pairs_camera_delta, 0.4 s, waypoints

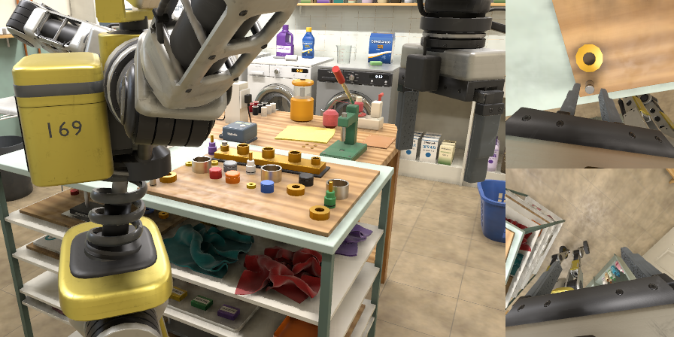R 214 -17 537, 0 94 34, 33 32 -89, 110. L -269 4 1237, 1 94 34, 60 27 -75, 35. Base. Camera 482, 0 -94 -34

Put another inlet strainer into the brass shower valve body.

R: position x=+0 y=+0 z=+0 | L: position x=+0 y=+12 z=+4 | base forward=+0 left=+0 turn_left=+0.0
